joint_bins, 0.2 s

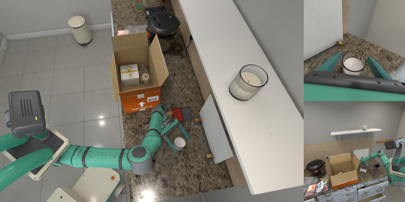R joints 68 101 -119 97 54 -106 -43, 506 -520 78, -27 -84 -46, -95 31 0, 106. Camera 172 -506 1240, 38 25 -89, 54 -84 0

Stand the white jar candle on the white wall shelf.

118 118 113 121 114 119 138 212
